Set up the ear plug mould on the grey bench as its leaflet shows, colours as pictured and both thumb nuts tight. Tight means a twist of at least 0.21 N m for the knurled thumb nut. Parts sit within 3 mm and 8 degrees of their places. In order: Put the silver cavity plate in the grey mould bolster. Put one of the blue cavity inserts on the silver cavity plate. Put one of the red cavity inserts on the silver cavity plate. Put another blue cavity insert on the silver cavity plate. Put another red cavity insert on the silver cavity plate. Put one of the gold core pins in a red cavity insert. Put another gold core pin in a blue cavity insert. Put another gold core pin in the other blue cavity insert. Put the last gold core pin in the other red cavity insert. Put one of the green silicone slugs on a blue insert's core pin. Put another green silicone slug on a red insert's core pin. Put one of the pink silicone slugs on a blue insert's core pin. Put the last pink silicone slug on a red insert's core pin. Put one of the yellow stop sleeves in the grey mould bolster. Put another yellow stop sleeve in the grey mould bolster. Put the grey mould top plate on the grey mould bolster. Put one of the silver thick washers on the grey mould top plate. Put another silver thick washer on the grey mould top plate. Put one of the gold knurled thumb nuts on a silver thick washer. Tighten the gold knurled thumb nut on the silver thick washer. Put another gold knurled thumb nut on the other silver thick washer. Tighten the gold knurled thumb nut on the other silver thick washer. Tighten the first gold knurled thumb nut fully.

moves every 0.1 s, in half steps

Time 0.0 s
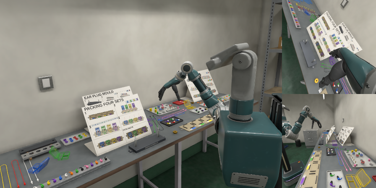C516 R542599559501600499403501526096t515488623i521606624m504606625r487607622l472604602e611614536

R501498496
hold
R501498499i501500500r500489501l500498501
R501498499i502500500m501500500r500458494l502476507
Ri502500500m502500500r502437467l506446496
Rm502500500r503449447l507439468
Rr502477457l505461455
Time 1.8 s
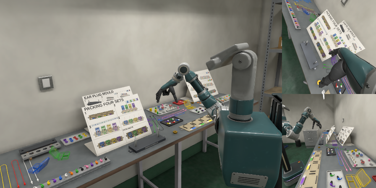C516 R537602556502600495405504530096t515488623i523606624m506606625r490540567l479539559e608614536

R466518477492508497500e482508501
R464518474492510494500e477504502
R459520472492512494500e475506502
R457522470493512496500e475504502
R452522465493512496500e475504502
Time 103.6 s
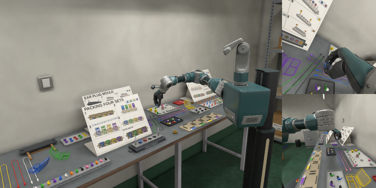C516 R528633630499600501457499590015t515531624i524562625m506561625r490543555l478542551e611584653

R488498377499494498500e427468474
R490498377499494498500e424472468
R490498377500492500500e420472460
R489498378500492500500e418468451
R488498377
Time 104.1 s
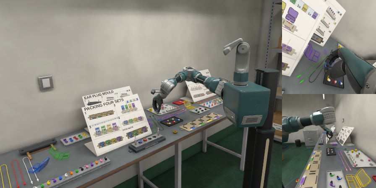C516 R525633599500600501452499588015t515531624i524562625m506561625r490543555l478542551e590576643

R489498378500494500500
R489498378498492501500
R489498378498492501500e423478422
R488496377499494498500e428460409
R488496377500494500500e434462403
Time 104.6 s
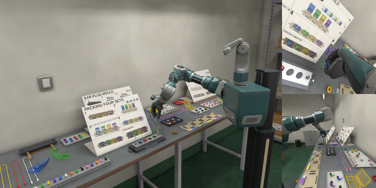C516 R522633568500600500447500585015t515531624i524562625m506561625r490543555l478542551e569569623

R489496378500494500500e443464399
R490500380498492501500e452464394
R485498380498492501500
R470502412500492504500
R449512469501492506500t503516495
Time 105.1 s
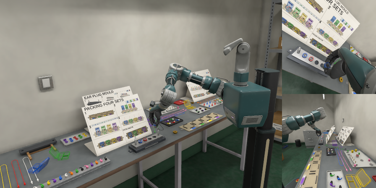C516 R516633541499600501442499581015t515531624i524562625m506561625r490543555l478542551e557563598

R445538516502492508500
R462572528e491538509
R486588516e487544502
R498576505e487540497
R502548499e492528497
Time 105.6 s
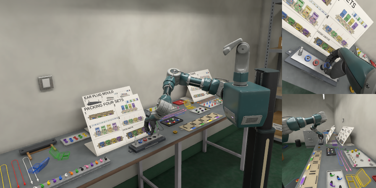C516 R510650545496600501440497580015t516531624i524562625m506561625r490543555l478542551e554571597

R502522499
hold
hold
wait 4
R503500501
hold
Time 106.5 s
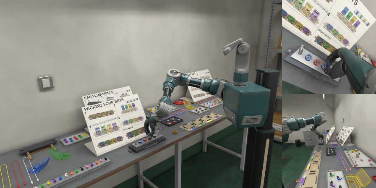C516 R509652546496600501440497580015t516531624i524562625m506561625r490543555l478542551e554573597

hold
hold
Rt501516495
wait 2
R501506497
R499512498
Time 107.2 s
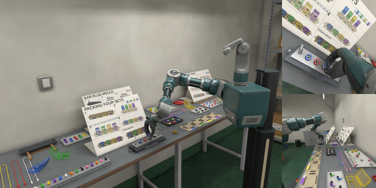C516 R509653545496600501440497580015t516531624i524562625m506561625r490543555l478542551e554573597

R500514500
R502510499
hold
hold
hold
R502506499
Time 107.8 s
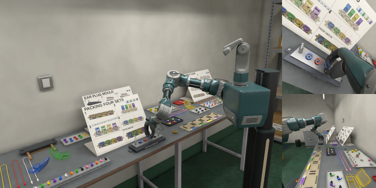C516 R509655546496600501440497580015t516531624i524562625m506561625r490543555l478542551e554575597

R502512499
R502512499
hold
hold
hold
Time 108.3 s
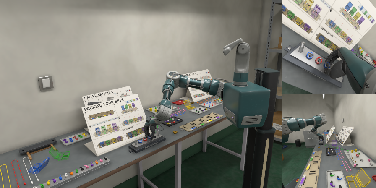C516 R509657546496600501440497580015t516531624i524562625m506561625r490543555l478542551e553576597

Rt500508498i499496499m500496498
Rt501500500i500499500m500499500
Rt500499500i500501500m500501500
Rt500499500i500502500m500502500
Rt500499500i500502500m500502500
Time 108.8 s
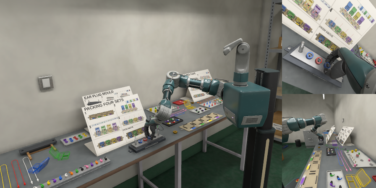C516 R509657546496600501440497580019t516529624i524564625m506563626r490543555l478542551e553576597

Rt500498500i500503500m500503500
Rt500492500i500508500m500509500r500498504l501498502
Rt500493500i500506500l501497503
Ri500504500r500498507l500498505
Ri500501500r500500504l500499504
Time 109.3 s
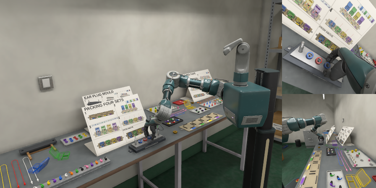C516 R509657546496600501440497580034t515522624i524571625m506572626r490541560l479539554e553576597

Rr500500504
Rl501500502
Rr500500502
Rr500500502l500500502
R501490497i499501500
R501476497r500499501
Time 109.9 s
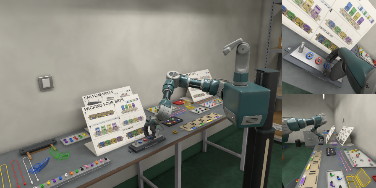C516 R509656546496600501440497580036t515521624i524572625m506572626r490541565l478539559e553576597

R504456498l500500501
R504440498e511464508
R512424488e512454501
R523414471501498502500
R542430472500496500500
